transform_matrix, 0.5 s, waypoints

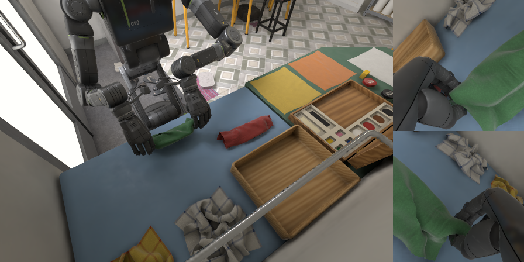R 526 -222 55, 14 0 -99, 98 13 14, 1, tips 16 41 123, 20 56 125, 4 58 125, -13 53 122, -28 55 109. L 528 -17 56, 14 0 -99, -98 12 -14, 2, tips 16 -40 123, 21 -57 125, 4 -58 125, -13 -54 122, -28 -56 109. Base. Camera 926 -244 663, -50 28 -82, 52 85 -2
right matrix: -0.125 0.982 0.141 0.526 0.992 0.126 0.002 -0.222 -0.015 0.140 -0.990 0.055; gripper: 0.001; thumb: 0.016 0.041 0.123; index: 0.020 0.056 0.125; middle: 0.004 0.058 0.125; ring: -0.013 0.053 0.122; little: -0.028 0.055 0.109
left matrix: -0.117 -0.984 0.136 0.528 -0.993 0.118 0.000 -0.017 -0.016 -0.136 -0.991 0.056; gripper: 0.002; thumb: 0.016 -0.040 0.123; index: 0.021 -0.057 0.125; middle: 0.004 -0.058 0.125; ring: -0.013 -0.054 0.122; little: -0.028 -0.056 0.109
base: 0.000 0.000 0.000

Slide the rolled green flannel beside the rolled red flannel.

right matrix: -0.123 0.953 0.276 0.533 0.992 0.127 0.002 -0.169 -0.033 0.274 -0.961 0.068; thumb: 0.016 0.047 0.121; index: 0.020 0.051 0.123; middle: 0.004 0.057 0.124
left matrix: -0.112 -0.955 0.275 0.534 -0.993 0.117 0.001 0.037 -0.033 -0.273 -0.961 0.068; gripper: 0.000; thumb: 0.016 -0.046 0.121; index: 0.021 -0.051 0.123; middle: 0.004 -0.056 0.124; ring: -0.013 -0.052 0.122; little: -0.028 -0.054 0.109
